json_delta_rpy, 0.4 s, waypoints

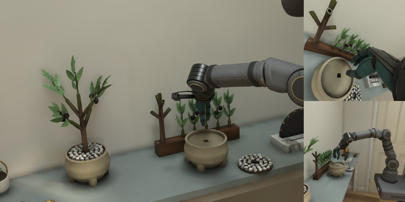R 546 55 156, 5 -6 -100, 77 -64 7, 24, tips 13 21 105, 18 58 105, 3 58 105. Base. Camera -556 727 728, 85 -38 -36, -43 -90 -7

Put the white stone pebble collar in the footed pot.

{"arm": {"position": {"x": -24.7, "y": -9.9, "z": -0.5}, "thumb": {"thumb_x": -0.1, "thumb_y": -0.2, "thumb_z": 0.0}, "index": {"index_x": 0.0, "index_y": 0.0, "index_z": 0.2}, "middle": {"middle_x": 0.0, "middle_y": 0.2, "middle_z": 0.1}}, "base": {"forward": 21.4, "left": 7.6, "turn_left": 0.0}}
